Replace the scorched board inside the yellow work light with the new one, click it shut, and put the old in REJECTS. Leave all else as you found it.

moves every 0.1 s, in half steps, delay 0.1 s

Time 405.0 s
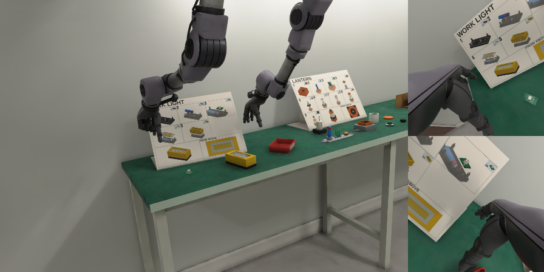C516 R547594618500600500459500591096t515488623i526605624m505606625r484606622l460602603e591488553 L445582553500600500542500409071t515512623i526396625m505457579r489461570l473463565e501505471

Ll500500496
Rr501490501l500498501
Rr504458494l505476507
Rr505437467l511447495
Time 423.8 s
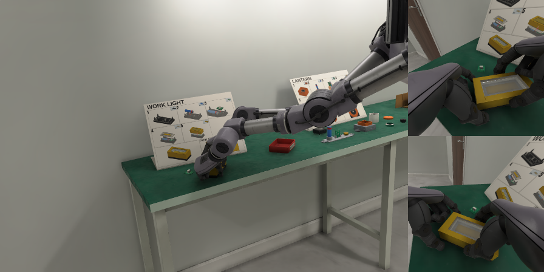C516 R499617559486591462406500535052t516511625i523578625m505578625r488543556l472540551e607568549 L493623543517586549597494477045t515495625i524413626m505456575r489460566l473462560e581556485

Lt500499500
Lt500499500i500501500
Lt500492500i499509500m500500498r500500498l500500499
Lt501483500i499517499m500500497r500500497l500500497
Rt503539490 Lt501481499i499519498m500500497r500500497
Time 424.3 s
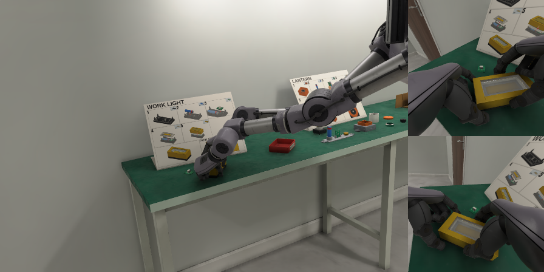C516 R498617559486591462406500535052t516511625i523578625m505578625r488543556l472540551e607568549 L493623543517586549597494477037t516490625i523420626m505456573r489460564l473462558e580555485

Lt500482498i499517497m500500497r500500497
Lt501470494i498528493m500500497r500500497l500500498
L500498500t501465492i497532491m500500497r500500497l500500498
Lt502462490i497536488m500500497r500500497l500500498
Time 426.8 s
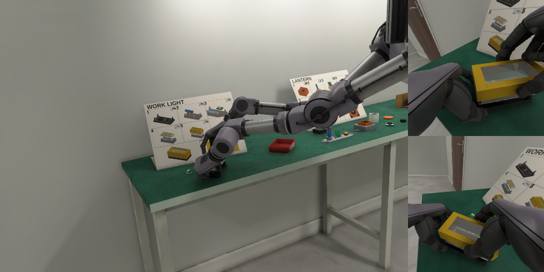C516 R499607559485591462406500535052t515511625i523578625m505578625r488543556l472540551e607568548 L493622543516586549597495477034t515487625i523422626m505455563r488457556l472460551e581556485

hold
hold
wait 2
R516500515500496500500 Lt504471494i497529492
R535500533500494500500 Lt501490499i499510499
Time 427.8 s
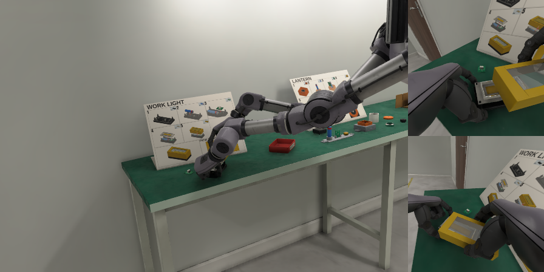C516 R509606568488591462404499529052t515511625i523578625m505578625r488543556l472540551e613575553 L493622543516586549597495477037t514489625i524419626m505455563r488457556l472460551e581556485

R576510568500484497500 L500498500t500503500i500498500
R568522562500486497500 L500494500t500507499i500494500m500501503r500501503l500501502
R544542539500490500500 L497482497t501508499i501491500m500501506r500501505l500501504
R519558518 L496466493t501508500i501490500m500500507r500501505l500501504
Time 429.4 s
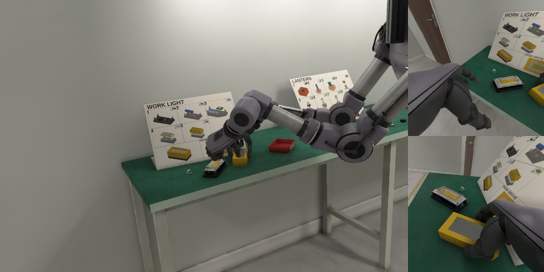C516 R527620584493592461401500517052t515511625i523578625m505578625r488543556l472540551e628584567 L508593510515586549597496477057t515503624i525405626m505456574r489460566l473462559e599581471

L514490471
hold
hold
hold
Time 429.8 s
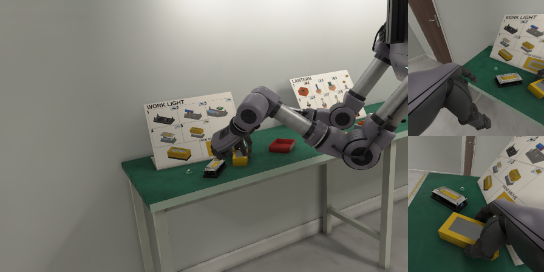C516 R527620584493592461402500517052t515511625i523578625m505578625r488543556l472540551e628584567 L511590503516586549597495477057t515503624i525405626m505456574r489460566l473462559e600583466

hold
Rt502530494i499485497m500486496
R500504500t501510499i500495499m500495499
Rt500499500i500501500m500501500
R500502500
R501500499i500501500m500501500
R501498499t500501500i500501500m500501500
R500496500t500498500i500503500m500503500
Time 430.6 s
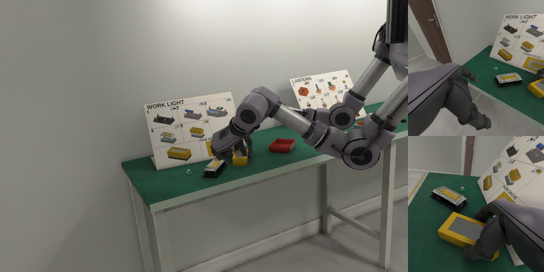C516 R527620584493592461401500517056t515508624i523580625m505580625r488543556l472540551e628584567 L511590503516586549597495477057t515503624i525405626m505456574r489460566l473462559e600583466

R500490500501500499500t500495500i501507500m500507500r500499503l500499502
R499474496520500495500t500493500i501509500m500509500r500499505l501498505
R498458491541500492500t500496500i501506500m500506500r500499505l501498506
R496450490553502492500t500499500r500499505l500499505 L500500497
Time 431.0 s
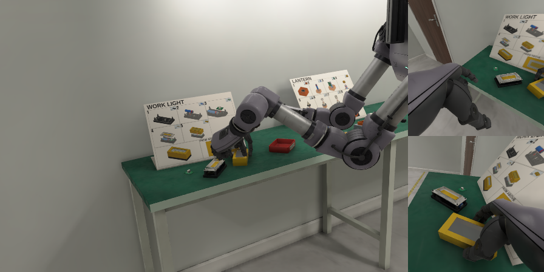C516 R527618584494594465401500517067t515504625i524587625m505586625r488542559l473539553e627584565 L511590503516586549597495477057t515503624i525405626m505456574r489460566l473462559e600583466

R493450493551502491500t500502500r500499505l500500503
R470452500537504493500r500499504l500500502
R442458507519504497500
R416474515507506499500
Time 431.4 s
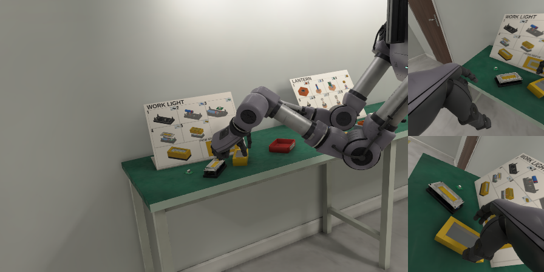C516 R525608583499600497402500519070t515504624i524589625m505589625r489541565l473538559e620581552 L511590503516586549597495477057t515503624i525405626m505456574r489460566l473462559e600583466

R406490516503508500500
R410498515501508501500
R426498511501506501500
R454500507
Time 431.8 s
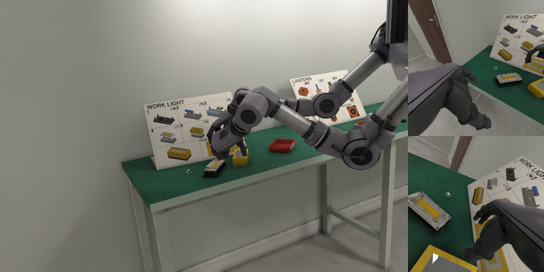C516 R507605587500600500403500524069t515504625i524589625m505589625r489540566l473538559e606567556 L511590503516586549597495477057t515503624i525405626m505456574r489460566l473462559e600583466

hold
hold
hold
B500501500
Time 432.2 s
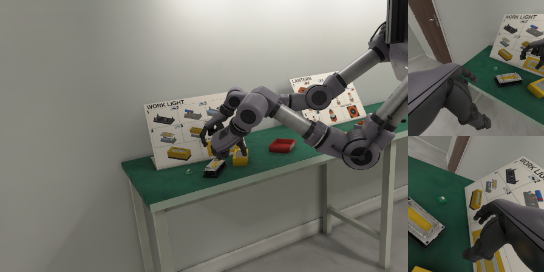C516 R501605587500600500403500525069t515504625i524589625m505589625r489540566l473538559e601561557 L511590503516586549597495477057t515503624i525405626m505456574r489460566l473462559e600583466

B500508497
R500500500 B500520493
B500534488
B499547484
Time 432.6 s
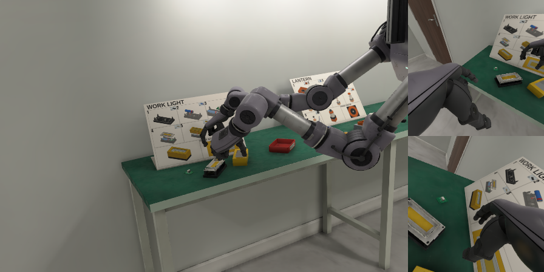C516 R501605587499600500403499526069t515504625i524589625m505589625r489540566l473538559e601561555 L511590502517586549597495476057t515503624i525405626m505456574r489460566l473462559e599583463

B499557481
B499563479
B499565478
B499560480
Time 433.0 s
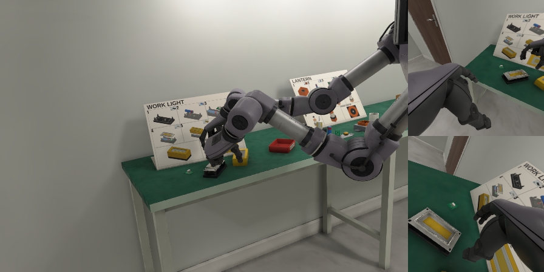C516 R500605573499600500405499531069t515504625i524589625m505589625r489540566l473538559e599561537 L505590488519586548596495471057t515503624i525405626m505456574r489460566l473462559e591583445

B499554482
B499545485
B499532489
B500517494
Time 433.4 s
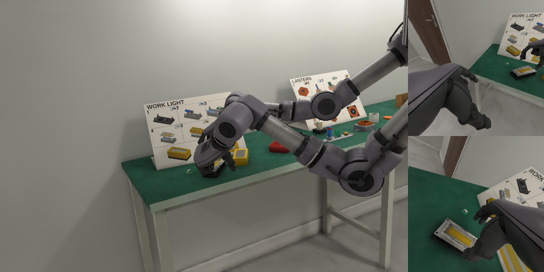C516 R498605559499600500407499536069t515504625i524589625m505589625r489540566l473538559e595561518 L499590473522586546594495466057t515503624i525405626m505456574r489460566l473462559e583583427

hold
hold
hold
hold
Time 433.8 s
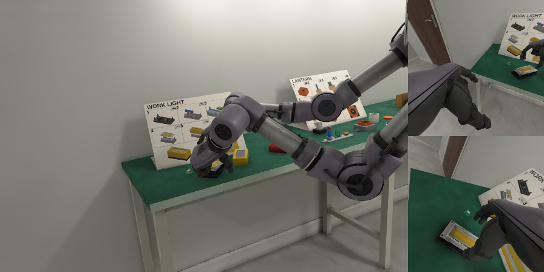C516 R498605557499600501407499537069t515504625i524589625m505589625r489540566l473538559e594561515 L498590472522586546593495465057t515503624i525405626m505456574r489460566l473462559e581583424

hold
hold
hold
R500512497
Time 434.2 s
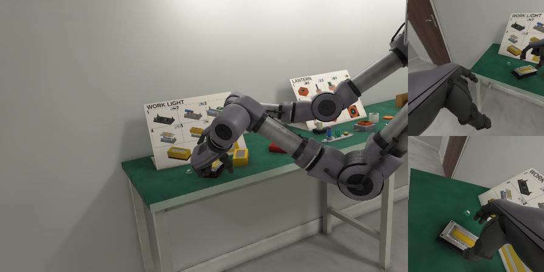C516 R498605557499600500407499537069t515504625i524589625m505589625r489540566l473538559e594561515 L498590472522586546594495465057t515503624i525405626m505456574r489460566l473462559e581583424

R497524494
R499520496
hold
R500500500
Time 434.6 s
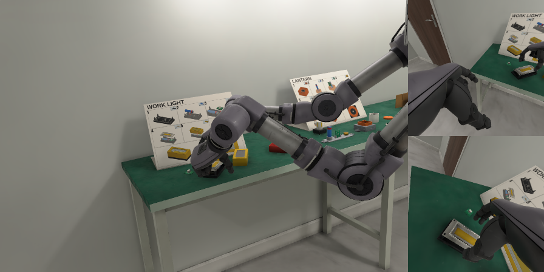C516 R498608556500600500407499537069t515504625i524589625m505589625r489540566l473538559e594561514 L498590472522586546594495465057t515503624i525405626m505456574r489460566l473462559e581583424

hold
hold
R500510500t500503500i500496500m500497500
R500520500t500504500i500495500m500495500
R503526500501500501500t500504500i500495500m500495500
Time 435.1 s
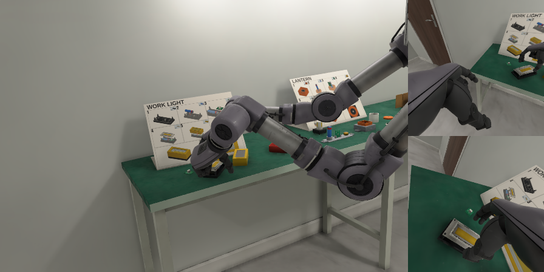C516 R498610556500600500407499537064t515507625i524586625m505586625r489540566l473538559e594561514 L498590472522586546594495465057t515503624i525405626m505456574r489460566l473462559e581583424

R501524499t500504500i500495500m500495500
R500520500t500504500i500495500m500495500
R499512501t500504500i500495500m500495500
R499506501t500504500i500495500m500495500
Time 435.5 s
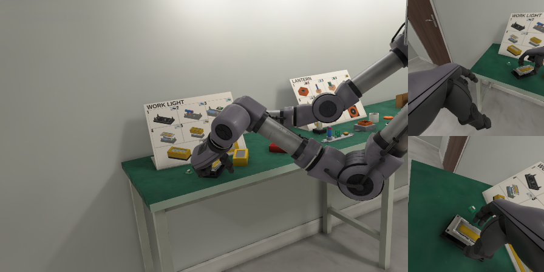C516 R498615556499600501407499537054t515511625i523580625m505580625r489540566l473538559e595562514 L498590472522586546594495465057t515503624i525405626m505456574r489460566l473462559e581583424

Rt500504500i500495500m500495500
Rt500504500i500495500m500495500
Rt500504500i500495500m500495500
Rt500504500i500495500m500495500
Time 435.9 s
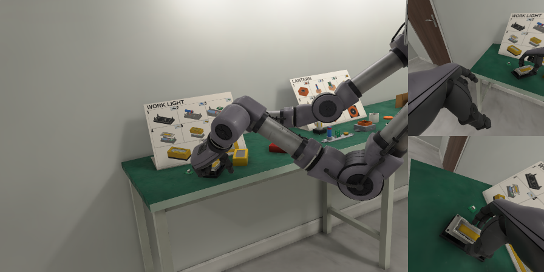C516 R498615556499600501407498537043t515516625i523574625m505574625r489540566l473538559e595562514 L498590472522586546594495465057t515503624i525405626m505456574r489460566l473462559e581583424

Rt500505500i500495500m500495500
Rt500505500i500495500m500495500
Rt500501500i500495500m500499500
Rt500502500i500499500m500498499
Rt500508498i500498499m500496498r500500499
Rt501514498i500495499m500493498r500500497l500500497
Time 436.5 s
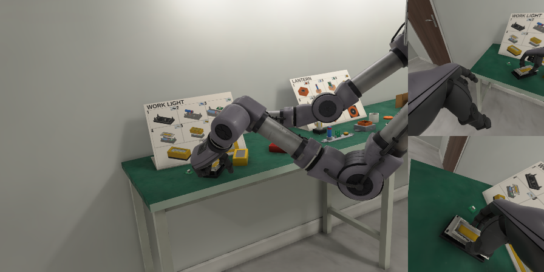C516 R498615556499600501407498537037t515518625i522569626m505571626r489540566l473538559e595562514 L498590472522586546594495465057t515503624i525405626m505456574r489460566l473462559e581583424

Rt501516497i499493498m500492497
R500498500m500491497r500500497
R500488500t501515497i499492498m500490497r500500497l500500498
R501472501l500500498
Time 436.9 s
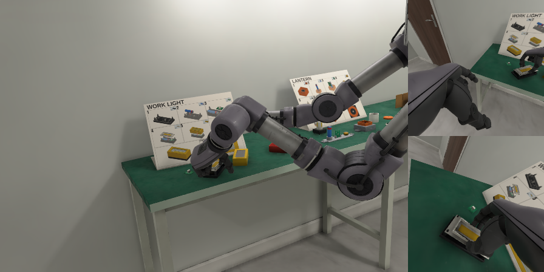C516 R498615556499600501407499537035t515520624i522569625m505571626r489540563l473538556e595562514 L498590472522586546594495465057t515503624i525405626m505456574r489460566l473462559e581583424

R505454506r500500497l500500498
R515446513500498500500
R537458534500492500500r500501497l500501498
R560480553499488499500
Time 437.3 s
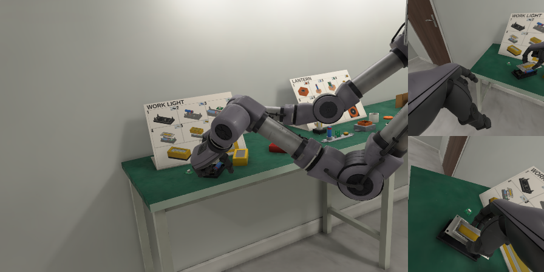C516 R499607557498600501407498536035t515520624i522569625m505571626r489541559l473538554e596563514 L498590472522586546593495465057t515503624i525405626m505456574r489460566l473462559e581583424

R575496567499486499500
R575500567500484500500r500501499l500501498
R574500565500484500500
R567502561499486499500
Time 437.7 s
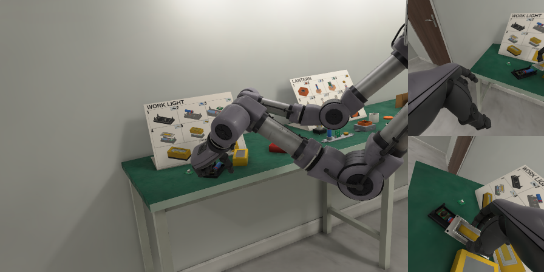C516 R513604570498600501404498527035t515520624i522569625m505571626r488542557l473539552e605571523 L498590472522586546593495465057t515503624i525405626m505456574r489460566l473462559e581583424

R557510553499490499500
R544518541500492500500
R525530521
R508532506
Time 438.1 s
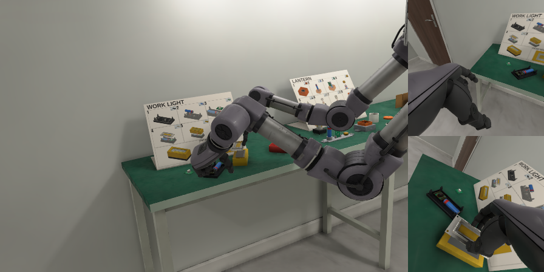C516 R525606581499600501402498519035t515520624i522569625m505571626r488542556l472540551e614575532 L498590472522586546593495465057t515503624i525405626m505456574r489460566l473462559e581583424

R500524500
hold
hold
hold
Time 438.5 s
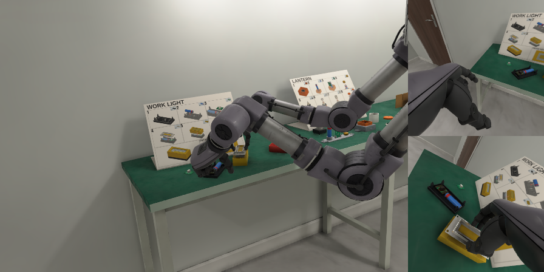C516 R526610581499600501402498519035t515520624i522569625m505571626r488542556l472540551e616576533 L498590472522586546594495465057t515503624i525405626m505456574r489460566l473462559e581583424

hold
R500508500
R500516500
R500518500
R499512499
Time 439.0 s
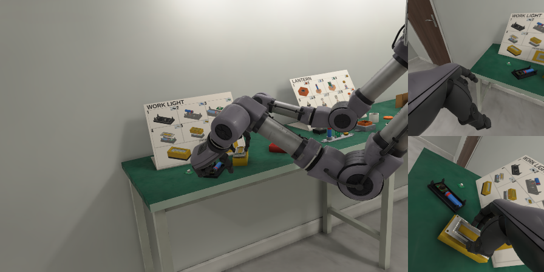C516 R526613581499600501402499519035t515520624i522569625m505571626r488542556l472540551e616576532 L498590472522586546594495465057t515503624i525405626m505456574r489460566l473462559e581583424

hold
R500502500
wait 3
Rt501508499i500496499m500495498
R500504500t500501500i500499500m500499500
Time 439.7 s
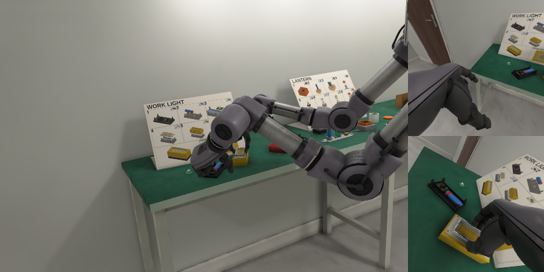C516 R526614581498600501402498519035t515520624i522568625m505571626r488542556l472540551e616576532 L498590472522586546594495465057t515503624i525405626m505456574r489460566l473462559e581583424

R500502500t500499500i500501500m500501500
Ri500501500
R500500500t500499500i500501500m500502500
R500498500t500499500i500501500m500502500
R500494500t500495500i501505500m500506500
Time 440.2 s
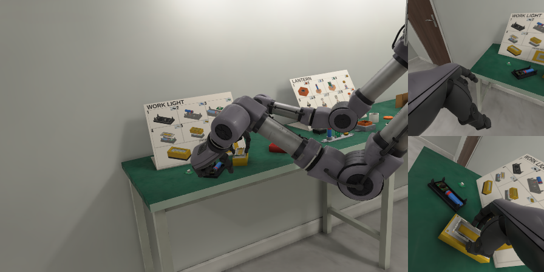C516 R526614581499600501402498519039t515518624i523570625m505573626r488542556l472540551e616576532 L498590472522586546594495465057t515503624i525405626m505456574r489460566l473462559e581583424

R500490500t500492500i501510500m500509500r500499504l500499504
R497470497t500495500m500507500r500499505
R490452493t500499500r500499505l500499505
R475458479m500500499r500499505l500499505
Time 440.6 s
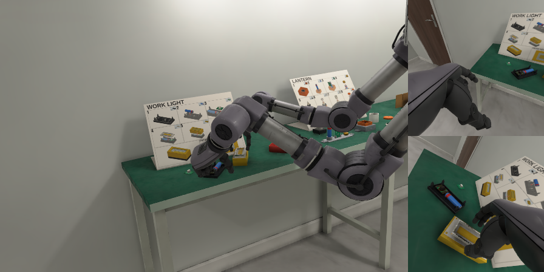C516 R526609581498600501402498519053t515512625i523579625m505581626r488541561l473539554e616576532 L498590472522586546594495465057t515503624i525405626m505456574r489460566l473462559e581583424

R466474469r500499505
R474490475
R489496488l500500501
hold
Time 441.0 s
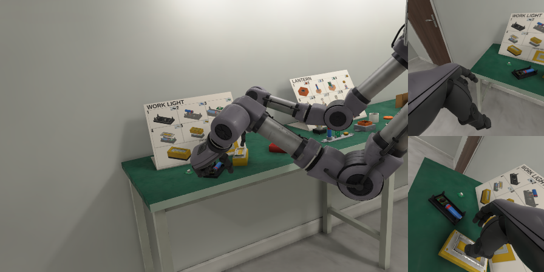C516 R520605576498600501402498519052t515513625i523580625m505580625r489540566l473538559e611573530 L498590471522586546594495465057t515503624i525405626m505456574r489460566l473462559e581583424

hold
hold
hold
Ri500502500
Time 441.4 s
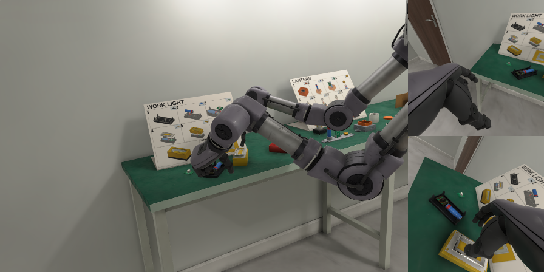C516 R520605576498600501402498519052t515513625i523580625m505580625r489540566l473538559e611573529 L498590472522586546594495465057t515503624i525405626m505456574r489460566l473462559e581583424

Rt500494501i501508502m500490497
Rt500485501i502516501m500471479
Rt500479499i502520499m500466460
Rt500481498i501516498m500478461
Rm500491475
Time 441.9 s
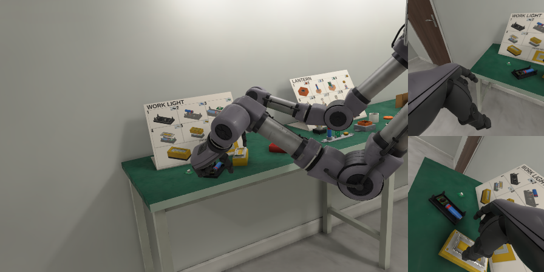C516 R520605576498600501402498519063t515496625i525600626m505547594r489540566l473538559e611573529 L498590472522586546594495465057t515503624i525405626m505456574r489460566l473462559e581583424

Rm500499488
Rm500499494
Rm500500496
hold
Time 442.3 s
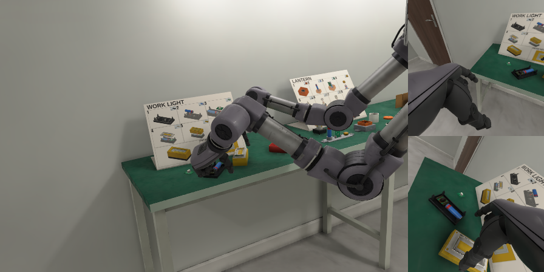C516 R520605576498600501402498519070t515488623i526603625m505544576r489540566l473538559e611573529 L498590472522586546594495465057t515503624i525405626m505456574r489460566l473462559e581583424

R499500499t500506501i500498500
R491500490500506500500t500510501i499495500
R478500476500512500500t500512501i499492500
R463498460499520501500t500511500i499493499
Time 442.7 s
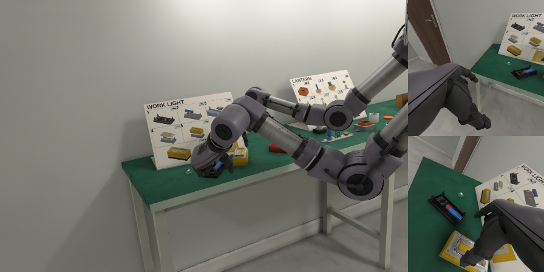C516 R519605575499600501402499521059t515496624i525596627m505544575r489540566l473538559e610573529 L498590472522586546594495465057t515503624i525405626m505456574r489460566l473462559e581583424

R453498448500526503500t500511500
R442498437501532501500t500511500i499495499
R436498428501536501500t500511500i499493500
R435496427501536501500t500511500i499491500
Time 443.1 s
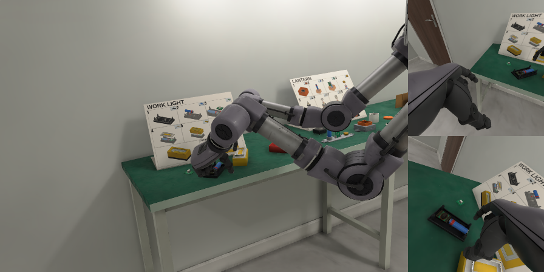C516 R509604564498600501408498540042t515509624i524589626m505544575r489540566l473538559e603571518 L498590472522586546594495465057t515503624i525405626m505456574r489460566l473462559e581583424

R439500431501534501500t500503500i499490500
R447510443503530503500t500502500i499489500
R461520457503522503500i500495500
R480530478501512501500i499496500
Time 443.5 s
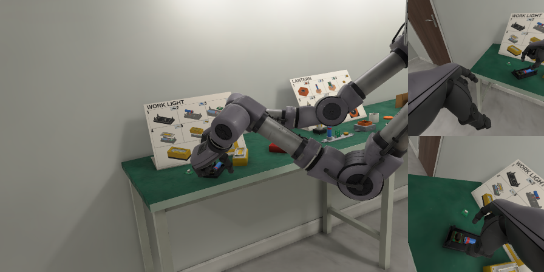C516 R497605551497600502420496560029t515516624i523576626m505544575r489540566l473538559e595563507 L498590472522586546594495465057t515503624i525405626m505456574r489460566l473462559e581583424

R493532493t500502500i500498500
R500522500t500501500i500497500
Rt500506500i499493499m500500498r500500499l500500499
Rt500501500i500500499m500500499r500499500l500500501
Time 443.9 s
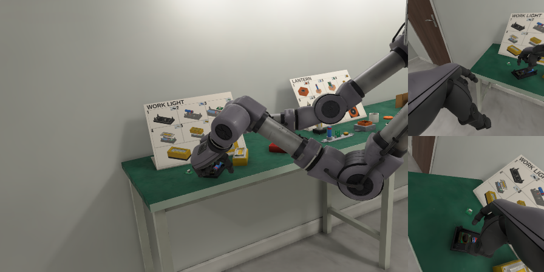C516 R496610549497600503422496563026t515517624i523573626m505544575r489540566l473538559e593561506 L498590472522586546594495465057t515503624i525405626m505456574r489460566l473462559e581583424

Rt500501500i500502500r500500501
Rm500500501r500500501l500500501
hold
hold
R500512500t500502500i500498500
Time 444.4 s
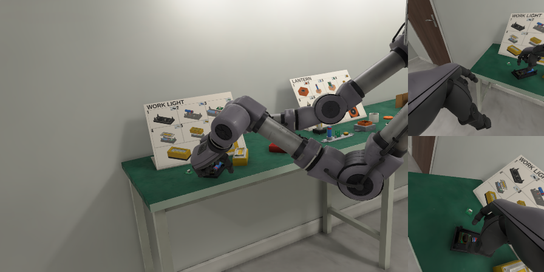C516 R496610549496600503422496563025t515519624i523574626m505544574r489540567l473538560e593561506 L498590472522586546594495465057t515503624i525405626m505456574r489460566l473462559e581583424

R501526499t500505500i499495500
R501532499t500505500
R501530499t500505500i500495500
R500524500499500501500t500504500i500495500
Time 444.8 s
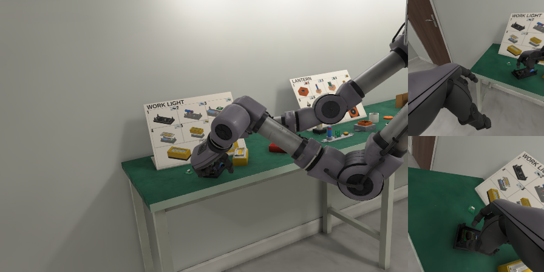C516 R496615549497600502422496563018t515524624i522569626m505544574r489540567l473538560e593562506 L498590472522586546594495465057t515503624i525405626m505456574r489460566l473462559e581583424

R500518500t500504500i500495500
Rt500504500i500495500
Rt500504500i500495500
Rt500504500i500495500
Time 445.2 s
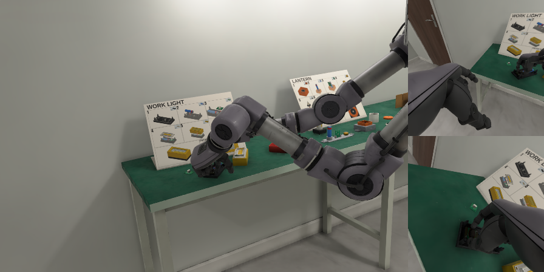C516 R496618549496600502422496563010t515528624i522563626m505544574r489540567l473538560e593562507 L498590472522586546594495465057t515503624i525405626m505456574r489460566l473462559e581583424

Rt500504500i500495500
Rt500504500i500494500
Rt500504500i500494500
Rt500505500i500499500
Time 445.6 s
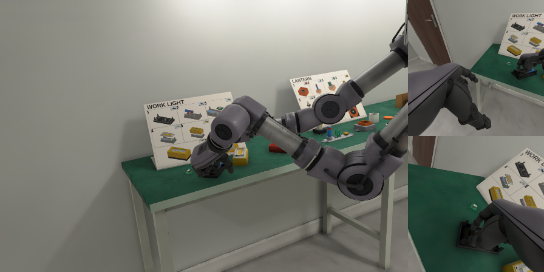C516 R496618549496600502422496563003t515532625i521558626m505544574r489540567l473538560e593562507 L498590472522586546594495465057t515503624i525405626m505456574r489460566l473462559e581583424

R500502500t500504499i499495498r500500499l500500499
Rt501508497i499491496m500500498r500500497l500500498
Rt502511496i499487495m500500497l500500497
Rm500500497r500500497
Rt502512496m500500497r500500497l500500498
